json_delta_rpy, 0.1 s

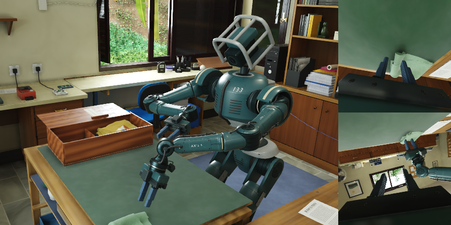R 479 6 207, 92 31 -25, -32 95 0, 45. L 686 193 71, 41 1 -91, -1 100 1, 35. Base. Camera 1230 1089 764, -55 -77 -32, -82 57 3

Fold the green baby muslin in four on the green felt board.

{"left": {"position": {"x": 1.3, "y": 2.0, "z": -2.0}, "rotation": {"roll": -0.5, "pitch": 0.1, "yaw": 0.1}, "grip": 0.36}}
